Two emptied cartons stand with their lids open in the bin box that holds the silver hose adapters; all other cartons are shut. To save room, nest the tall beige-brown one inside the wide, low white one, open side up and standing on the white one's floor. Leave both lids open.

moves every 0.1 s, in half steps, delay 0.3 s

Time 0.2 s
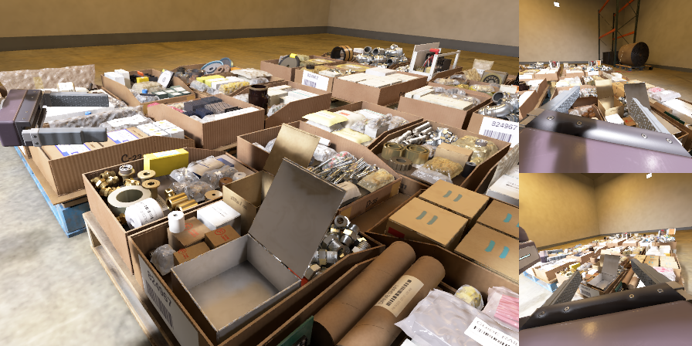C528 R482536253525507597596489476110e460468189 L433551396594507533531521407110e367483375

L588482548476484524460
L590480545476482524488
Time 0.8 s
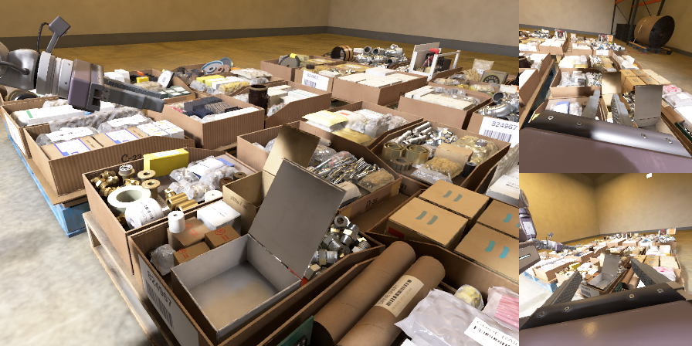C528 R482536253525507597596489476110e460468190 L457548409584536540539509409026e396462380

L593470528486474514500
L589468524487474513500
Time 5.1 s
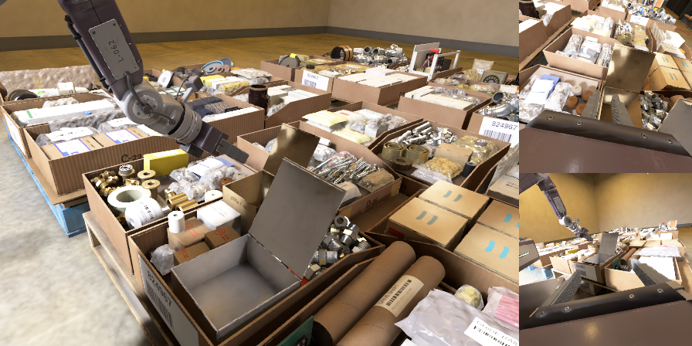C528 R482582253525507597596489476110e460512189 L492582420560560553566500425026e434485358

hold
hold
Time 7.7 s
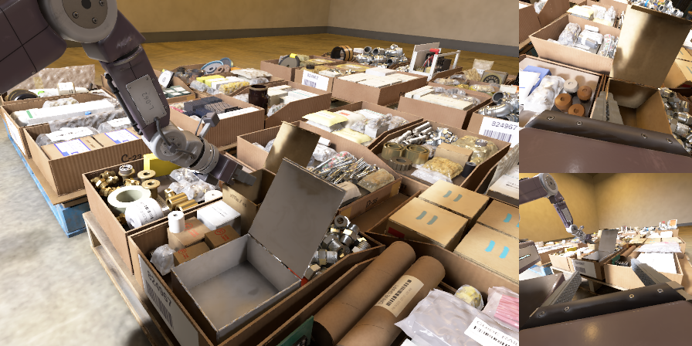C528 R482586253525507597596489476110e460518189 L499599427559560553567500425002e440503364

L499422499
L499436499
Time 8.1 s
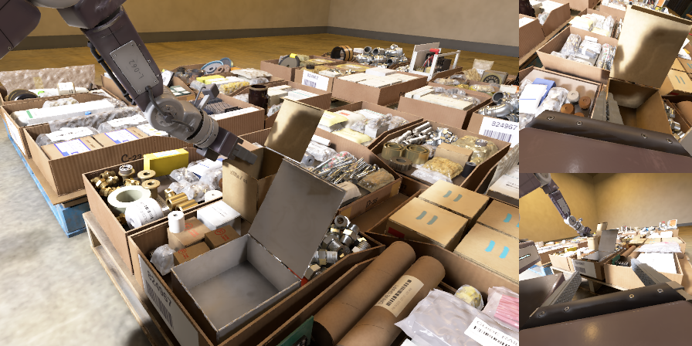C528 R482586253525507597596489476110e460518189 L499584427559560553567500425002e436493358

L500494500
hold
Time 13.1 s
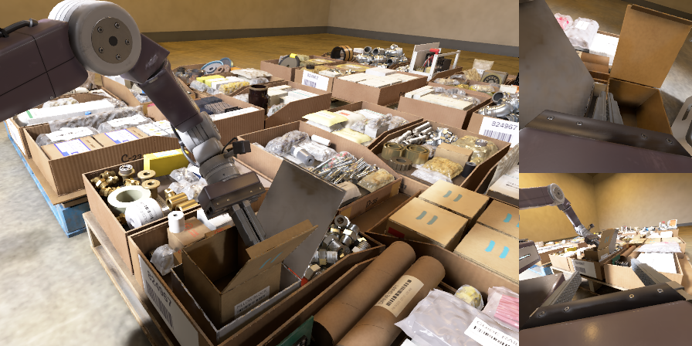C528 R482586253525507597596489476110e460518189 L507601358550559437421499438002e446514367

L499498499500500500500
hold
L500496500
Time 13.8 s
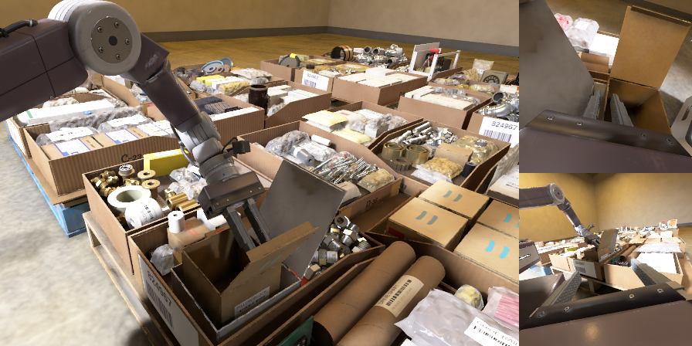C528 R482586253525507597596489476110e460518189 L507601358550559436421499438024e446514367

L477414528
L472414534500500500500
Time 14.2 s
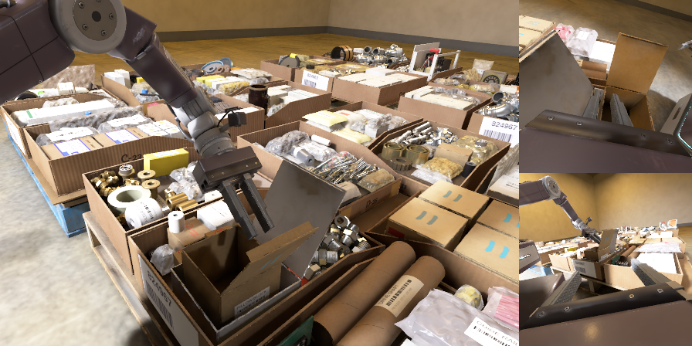C528 R482586253525507597596489476110e460518189 L504587362549559436421499439024e442507366

L469456540
L473470532
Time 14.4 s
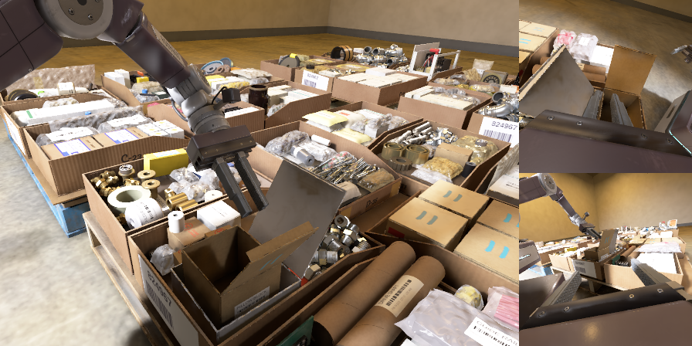C528 R482586253525507597596489476110e460518189 L501578366549560437421500438024e439503365

L483484520
hold
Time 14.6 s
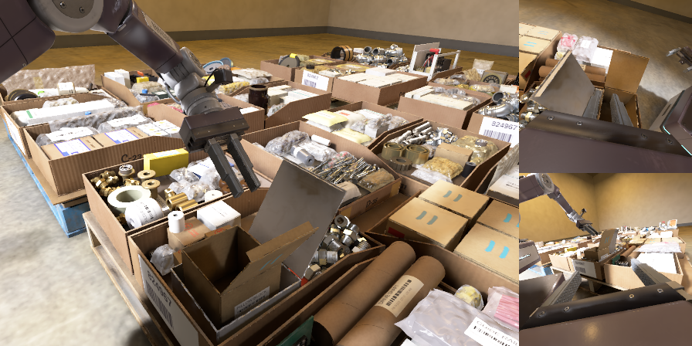C528 R482586253525507597596489476110e460518189 L497573371549560437421499438024e436501366

hold
hold
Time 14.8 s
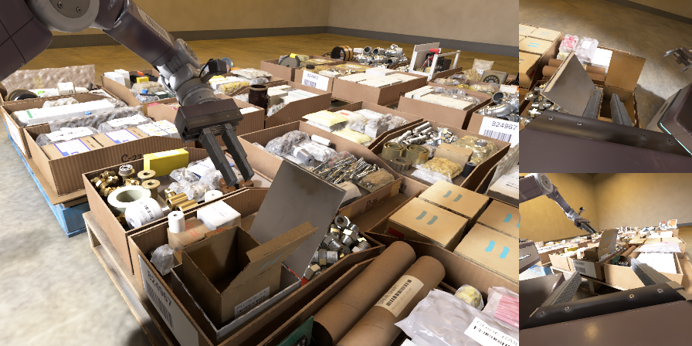C528 R482586253525507597596489476110e460518189 L495570374549559436421499438024e434502367

hold
hold
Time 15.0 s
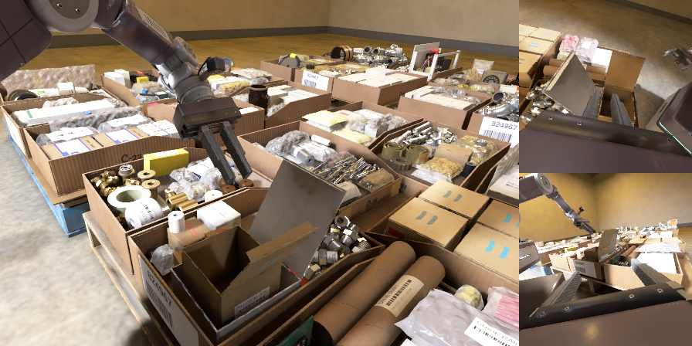C528 R482586253525507597596489476110e460518189 L494570374549559436421499439024e433502367

hold
hold
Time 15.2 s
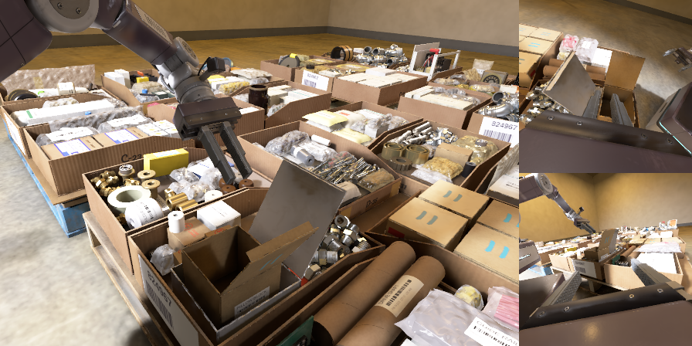C528 R482586253525507597596489476110e460518189 L494570374549559436421499439024e434502367

hold
hold
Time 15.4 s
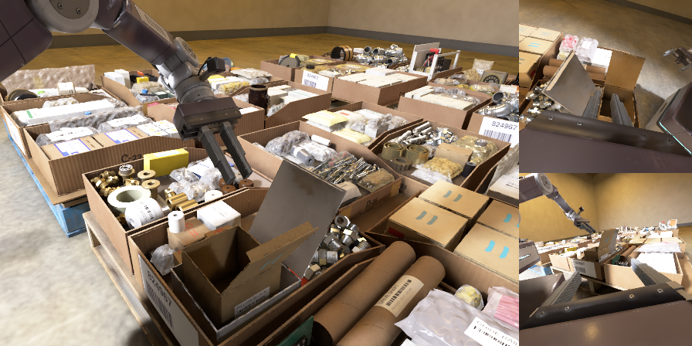C528 R482586253525507597596489476110e460518189 L495570374549559436421499439024e434502367

hold
hold
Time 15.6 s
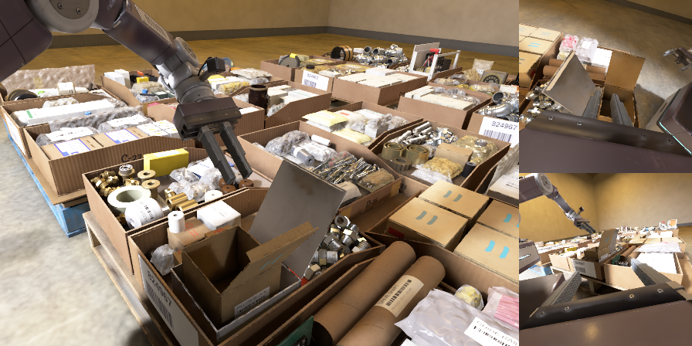C528 R482586253525507597596489476110e460518189 L495570374549559436421499439024e434502367

done
